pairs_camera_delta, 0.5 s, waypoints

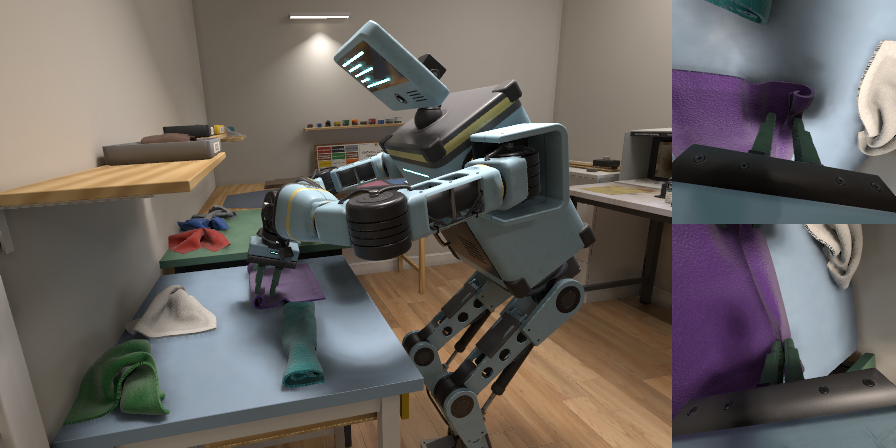R -211 121 1069, -54 83 -13, -78 -55 -30, 5. L -168 155 928, -24 93 29, -96 -17 -24, 24. Base. Camera 1162, -5 -97 -25

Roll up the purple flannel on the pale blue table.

R: position x=+0 y=+0 z=+0 grip=+2 | L: position x=-6 y=-18 z=-6 rotation rx=+2.8 ry=+3.4 rz=-13.7 grip=+3 | base forward=+0 left=+0 turn_left=+0.0
